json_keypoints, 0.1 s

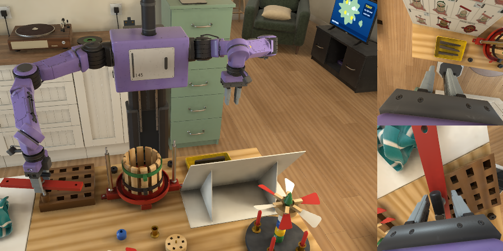R 530 -471 123, 0 0 -100, -96 28 0, 54. L 429 269 332, 0 -1 -100, -2 -100 1, 28. Base. Camera 1557 -207 1019, -80 22 -56, 24 97 3
{"right": {"points": [530.8, -470.7, 242.5, 565.8, -481.0, 122.5, 494.9, -460.7, 122.6]}, "left": {"points": [428.5, 270.3, 452.3, 428.6, 245.4, 332.5, 429.5, 293.5, 332.1]}, "base": [0.0, 0.0, 0.000]}

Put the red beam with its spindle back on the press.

{"right": {"points": [531.0, -470.9, 242.6, 546.8, -475.6, 122.6, 514.4, -466.3, 122.7]}, "left": {"points": [428.7, 270.1, 452.3, 428.8, 245.2, 332.4, 429.7, 293.3, 332.1]}}
